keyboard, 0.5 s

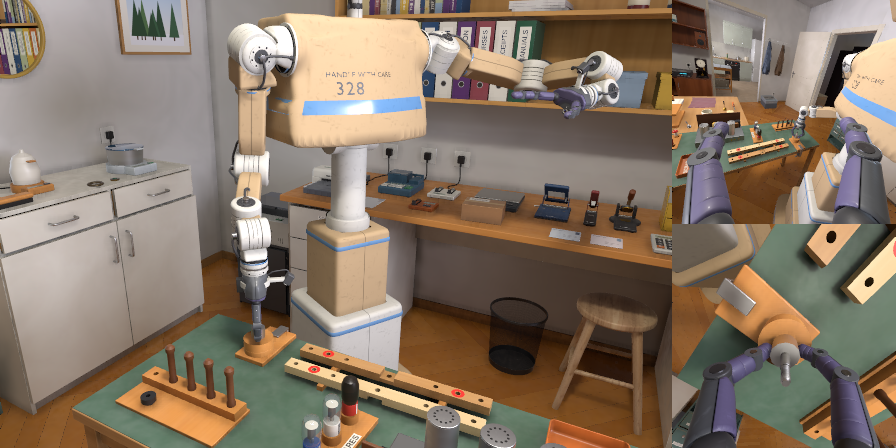R -172 604 995, 0 100 0, 18 0 -98, 26, tips 0 -21 145, 0 22 147. L 483 109 1189, -84 7 -54, -54 -22 81, 126, tips 0 75 146, 0 -74 147. Base. Camera 666, 0 33 95, 100 -1 0

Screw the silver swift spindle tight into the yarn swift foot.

R> r1 e37 x15 thumb 0 -1 0
